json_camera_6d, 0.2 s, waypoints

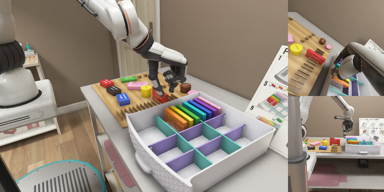R 81 -22 659, 12 87 49, 88 -32 35, 9, tips 21 45 177, 22 88 178, 9 62 103, -14 58 90, -31 56 83. Base. Camera 406, -5 -89 -45
{"arm": {"position": [0.081, -0.022, 0.659], "rotation": [-0.464, -0.385, 0.798, 0.878, -0.322, 0.355], "gripper": 0.009, "thumb": [0.021, 0.045, 0.177], "index": [0.022, 0.088, 0.178], "middle": [0.009, 0.062, 0.103], "ring": [-0.014, 0.058, 0.090], "little": [-0.031, 0.056, 0.083]}, "base": [0.000, 0.000, 0.000]}

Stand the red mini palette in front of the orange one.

{"arm": {"position": [0.073, -0.043, 0.706], "rotation": [-0.468, -0.386, 0.795, 0.879, -0.292, 0.376], "gripper": 0.008, "thumb": [0.021, 0.045, 0.177], "index": [0.022, 0.088, 0.178], "middle": [0.009, 0.062, 0.104], "ring": [-0.014, 0.058, 0.093], "little": [-0.030, 0.056, 0.083]}, "base": [0.000, 0.000, 0.000]}
